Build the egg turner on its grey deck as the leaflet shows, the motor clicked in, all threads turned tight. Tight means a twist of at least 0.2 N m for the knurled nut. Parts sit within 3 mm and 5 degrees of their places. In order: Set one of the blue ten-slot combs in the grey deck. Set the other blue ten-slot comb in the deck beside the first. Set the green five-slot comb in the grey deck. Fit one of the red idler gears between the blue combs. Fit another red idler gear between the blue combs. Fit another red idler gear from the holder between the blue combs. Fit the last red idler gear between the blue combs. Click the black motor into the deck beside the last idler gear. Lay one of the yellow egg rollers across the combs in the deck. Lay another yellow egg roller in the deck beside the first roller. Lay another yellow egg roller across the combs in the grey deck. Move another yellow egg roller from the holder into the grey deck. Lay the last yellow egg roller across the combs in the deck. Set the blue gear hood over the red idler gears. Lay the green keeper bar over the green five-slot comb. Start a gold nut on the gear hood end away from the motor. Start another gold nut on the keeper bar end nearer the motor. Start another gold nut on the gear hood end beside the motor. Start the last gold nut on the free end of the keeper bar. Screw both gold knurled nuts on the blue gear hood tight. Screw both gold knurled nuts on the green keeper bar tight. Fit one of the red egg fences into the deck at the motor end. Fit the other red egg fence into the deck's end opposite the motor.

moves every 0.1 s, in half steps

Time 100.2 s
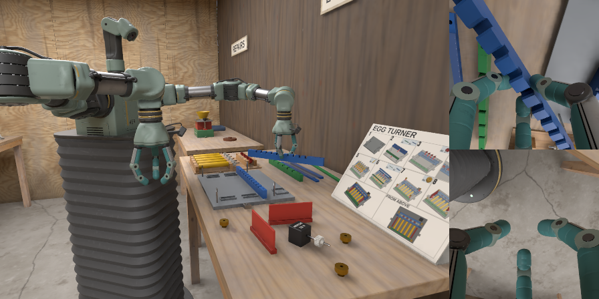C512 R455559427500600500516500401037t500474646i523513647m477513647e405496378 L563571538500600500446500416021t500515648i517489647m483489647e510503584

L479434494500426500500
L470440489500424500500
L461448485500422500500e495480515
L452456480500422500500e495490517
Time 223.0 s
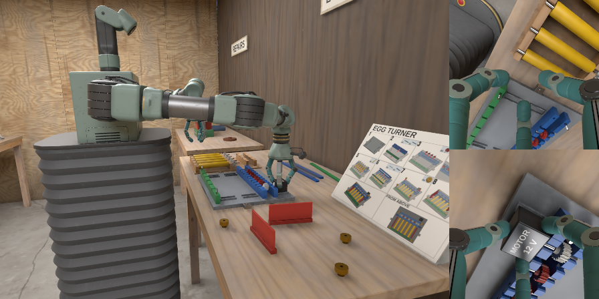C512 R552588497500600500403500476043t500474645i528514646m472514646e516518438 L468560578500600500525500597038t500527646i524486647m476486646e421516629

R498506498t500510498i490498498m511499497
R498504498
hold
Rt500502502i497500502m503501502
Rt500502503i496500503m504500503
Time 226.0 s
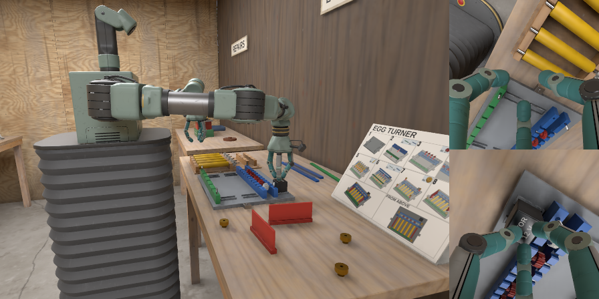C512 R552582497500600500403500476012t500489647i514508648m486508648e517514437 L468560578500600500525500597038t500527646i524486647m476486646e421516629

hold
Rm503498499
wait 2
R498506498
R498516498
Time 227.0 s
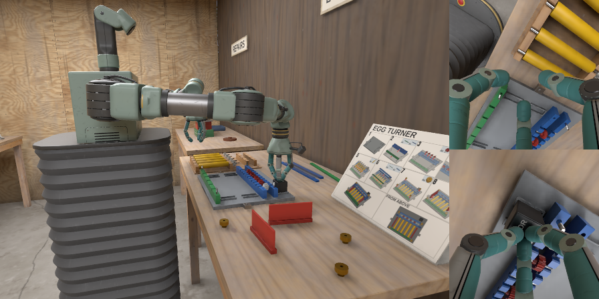C512 R552583497500600500403500476004t500491646i509505646m491505646e517516437 L467560578500600500525500597038t500527646i524486647m476486646e421516629

R498544498i498500501
R498540498t500498502m500499502
R497526496i497499502m500498502
R497512496t500496503
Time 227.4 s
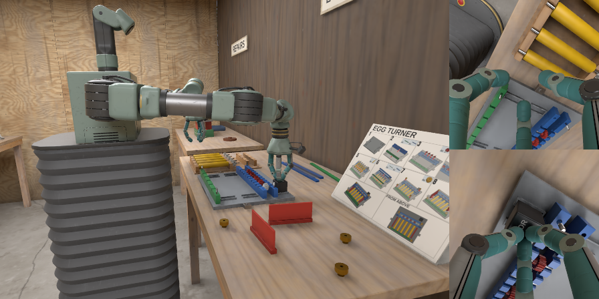C512 R552583497501600500403501476004t500491647i509505647m492505647e517516437 L467560578500600500525500597038t500527646i524486647m476486646e422516629

R498498498
R498488498t500500499i500501499m500501499
R498488498t500500498
R498488498t500501497i501501497
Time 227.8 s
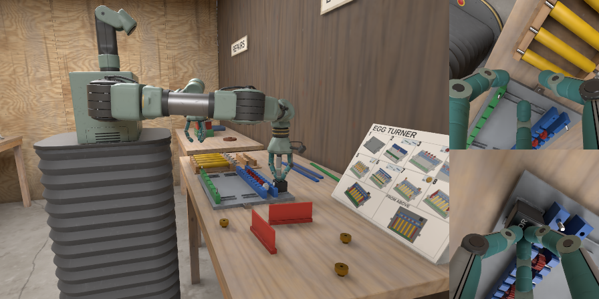C512 R552583498500600500403500476003t500490647i508505647m492505647e517515437 L468560578500600500525500597038t500527646i524486647m476486646e421516629

Rt500500499i501501500
Rt500500501i501500501
hold
hold
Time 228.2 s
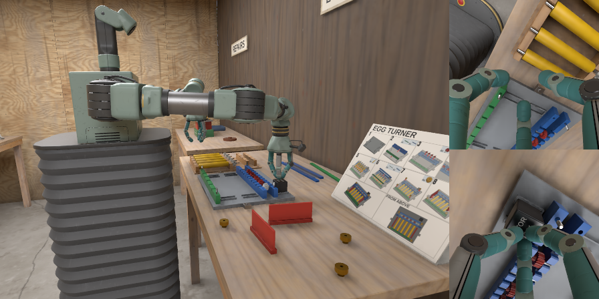C512 R552582497500600500403500476004t500490647i509505647m492505646e517514437 L468560578500600500525500597038t500527646i524486647m476486646e421516629

Rt500478500i513508499m486508500
R498498498i513507499
Ri514508499m485508500
Ri518510501m482510501
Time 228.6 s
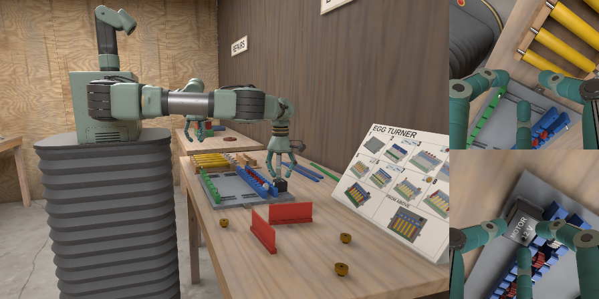C512 R552582497500600500403500476038t500469647i522512646m478513646e517514437 L468560578500600500525500597038t500527646i524486647m476486646e421516629

Ri514508501
hold
hold
hold
hold
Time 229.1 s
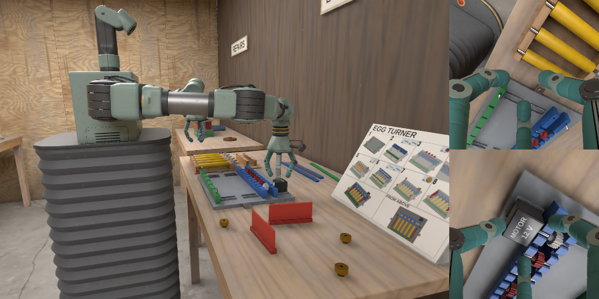C512 R552582497500600500403500476057t500468646i534519647m466520647e517514437 L468560578500600500525500597038t500527646i524486647m476486646e421516629

R502514500
R504530499
R504542499
R500540500
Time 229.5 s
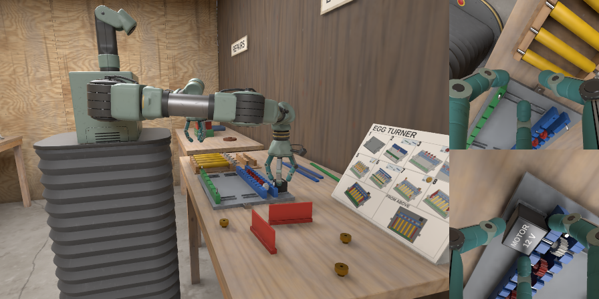C512 R552586497500600500403500476057t500468646i534519647m466520647e517516438 L468560578500600500525500597038t500527646i524486647m476486646e421516629

R498526500
hold
hold
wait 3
Rt500509500i492496500m508495500
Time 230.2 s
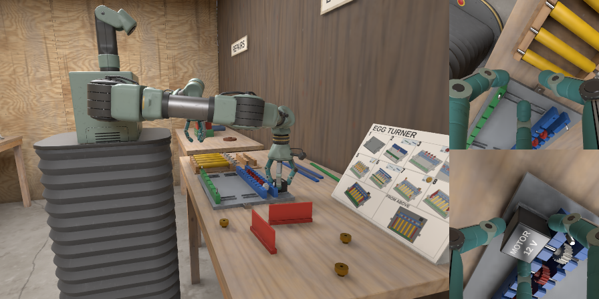C512 R552589498500600500403500476057t500468646i534519647m466520647e516519438 L468560578500600500525500597038t500527646i524486647m476486646e421516629

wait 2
Rt500505500i496497500
Rt500507499i493496499m504498499
Rt500509499i491494498m506497498
Rt500511497i489493496m508496497
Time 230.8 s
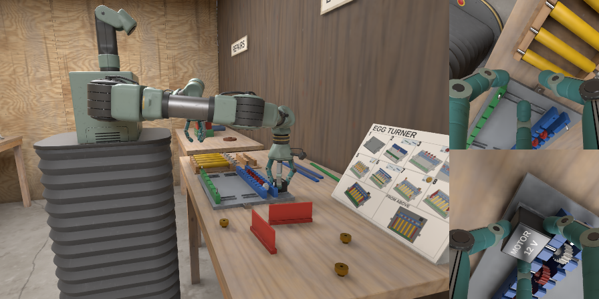C512 R553589498500600500403500476043t500476648i528516647m472516647e516518438 L468560578500600500525500597038t500527646i524486647m476486646e421516629

Rt500512496i487492495m510495496
Rt500512494i486492494m511494495
Rt500512493i485491493m512493495
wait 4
R498494498
hold
hold
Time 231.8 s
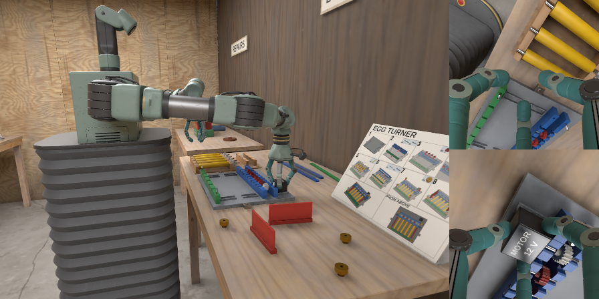C512 R552589498500600500403500476042t500476646i527515646m472515646e516519438 L468560578500600500525500597038t500527646i524486647m476486646e421516629

Rt500501500i499500500m501500500
hold
Rt500499500i501500500m499500500
Rt500499500i501501500m499501500
R498496498t500497499i502501499m498502499
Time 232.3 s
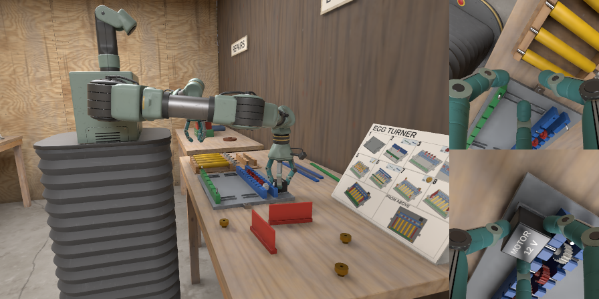C512 R552589498500600500403500476046t500474647i530516647m471516647e516518438 L468560578500600500525500597038t500527646i524486647m476486646e421516629

Rt500496500i503502500m497502500
Rt500491500i504503500m496503500
Ri502502500m498501500
Ri499500500m501500500
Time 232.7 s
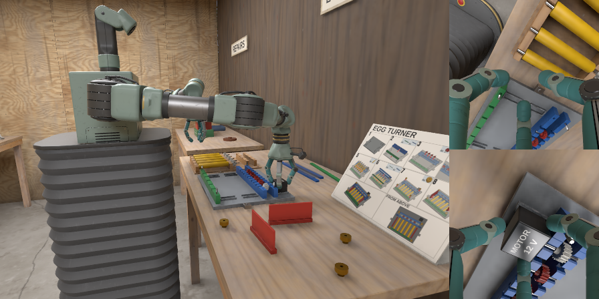C512 R552588498500600500403500476056t500466647i533518647m468518646e516518438 L468560578500600500525500597038t500527646i524486647m476486646e421516629

R498498498i498500500 Lt500503500i503499500m498499500
R498484498e500500498 L502484500500514500500t500507500i506496500m494497500
R497468496 L506470501500530500500
R489448484500502500500 L523466506500560500500
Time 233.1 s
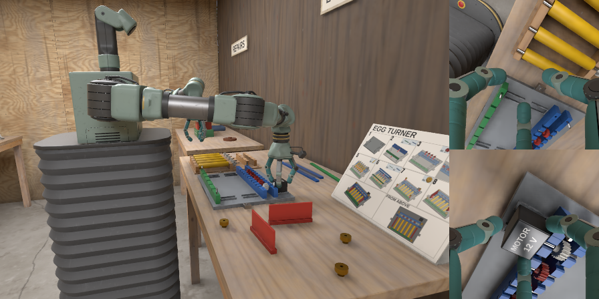C512 R552587498500600500403500476055t500464647i531518647m469518646e516518438 L468559578500600500528500596046t500531646i527484647m473484646e422515629

R476436468500506500500 L541472513500584500500i502499500
R457436443500512500500 L556484516500604500500
R441442421500518500500 L562492519500612498500
R430450405500524502500 L564498519500616498500
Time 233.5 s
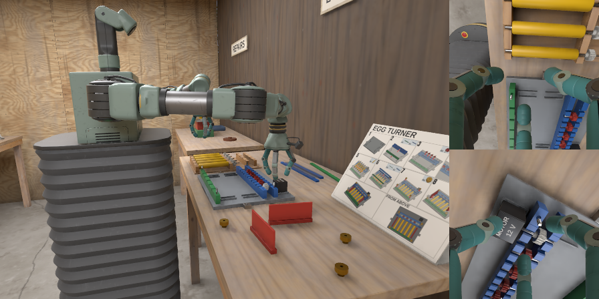C512 R547577491500600500402500481055t500464647i531518647m469518646e517512427 L476555581499600499573501568052t500534646i530483647m471483646e426510628

R423456398500526502500 L562502519502616498500
R420460396500526502500 L552518517502618498500
R420462396500526500500 L539538511502618498500
R420462396500526500500 L524554508500618500500
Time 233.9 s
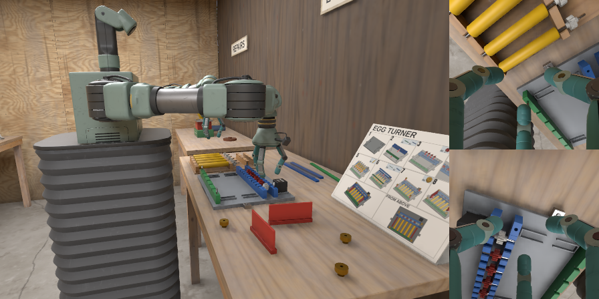C512 R535570474500600500400500495055t500464647i531518647m469518646e513509408 L485557584500600500600500510052t500534646i530483647m470483646e430508626

R420460396500528500500 L513564504500616500500
R420460396500528502500 L506568501500616500500
R420462396500526502500 L502568500500616498500
R420462396498526502500 L502568500500618498500
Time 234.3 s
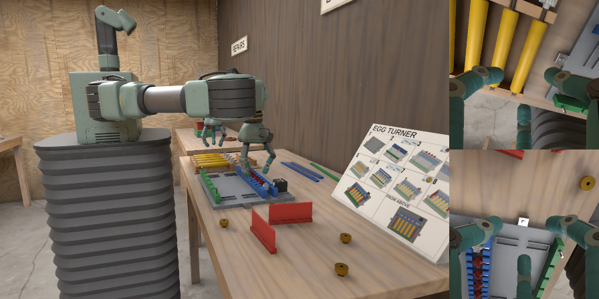C512 R522564458501600501401500511055t500464647i531518647m469518646e505507389 L487568584499600500585501447052t500534646i530483647m470483646e431511626

R420462396498526502500 L500568500500616498500
R421464398498526502500 L498568500500606500500
R423470400500524502500 L498568500500592500500
R433486412500520500500 L498550500500564500500
